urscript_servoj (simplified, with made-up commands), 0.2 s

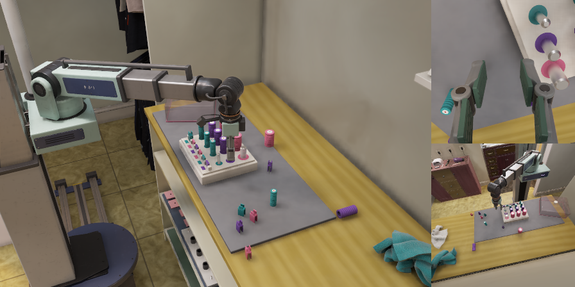R joints 45 96 108 108 0 -96 -23, 528 -472 999, 0 0 -100, 37 93 0, 37. Torso joints 668. Base. Camera 71 -1564 1854, 29 77 -57, 93 -37 -3
servoj([0.7795, 1.6721, 0.108, 0.108, 0.0005, -1.6765, -0.4050])
rq_move(158)
set_torso([0.668])
set_base([0.000, 0.000, 0.0000])

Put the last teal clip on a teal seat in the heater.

servoj([0.8633, 1.6430, 0.127, 0.127, -0.0027, -1.6455, -0.2621])
rq_move(176)
